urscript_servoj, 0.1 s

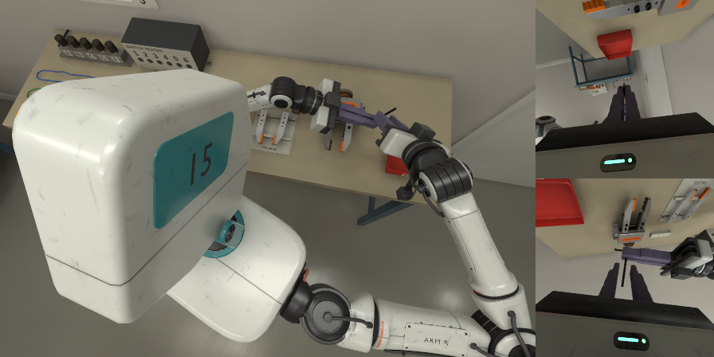R joints 90 68 -68 125 -97 59 -132, 510 -167 244, 63 48 -61, -35 88 33, 26. L joints 56 17 -51 103 62 -50 -5, 519 -145 197, 36 -88 -32, 93 36 6, 4. Torso joints 352. Base. Camera 95 -133 846, 21 21 -95, 54 -84 -7
servoj([1.5694, 1.1927, -1.1804, 2.1762, -1.6850, 1.0299, -2.3055]) # right
rq_move(204) # right
servoj([0.9726, 0.2916, -0.8847, 1.8025, 1.0734, -0.8676, -0.0875]) # left
rq_move(246) # left
set_torso([0.352])
set_base([0.000, 0.000, 0.0000])

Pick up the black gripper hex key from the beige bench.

servoj([1.5726, 1.2092, -1.1729, 2.1895, -1.6719, 1.0340, -2.3079]) # right
servoj([0.9726, 0.2916, -0.8847, 1.8035, 1.0726, -0.8676, -0.0867]) # left
rq_move(255) # left
set_base([0.000, 0.000, -0.0003])
